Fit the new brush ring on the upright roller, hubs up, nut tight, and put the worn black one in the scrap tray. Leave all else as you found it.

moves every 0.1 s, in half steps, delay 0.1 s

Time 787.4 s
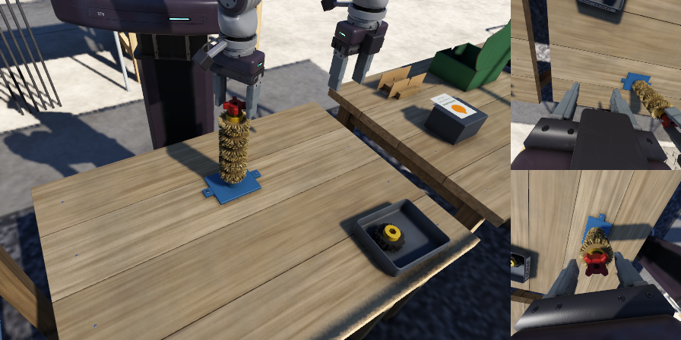C546 R498606397500600500409500541066e455500422 L556596409500600500414500449059e525480434

R498494503500438500500
R496496502500468500500
R497498501500488500500
R499498502
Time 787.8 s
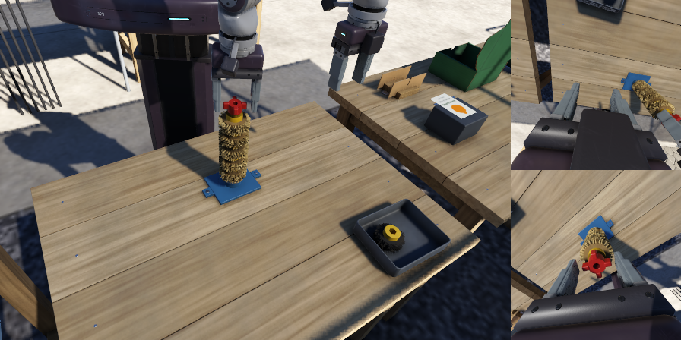C546 R498606397500600500400500492066e455500422 L556596409500600500414500449059e525480434

hold
R498498503500500500474
R497498501
hold
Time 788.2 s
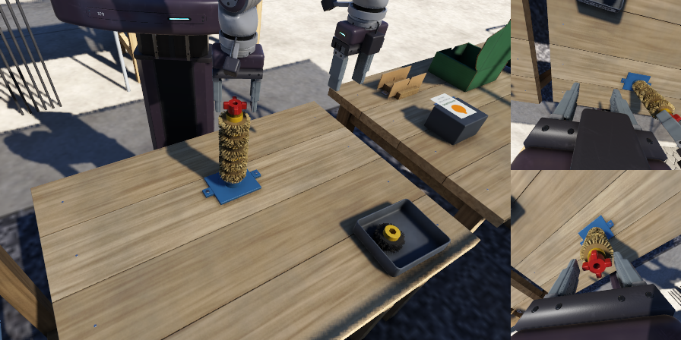C546 R498606397500600500400500490051e455500422 L556596409500600500414500449059e525480434

hold
R500498500498524499500
R500498500498566499500
R500498500498594499500
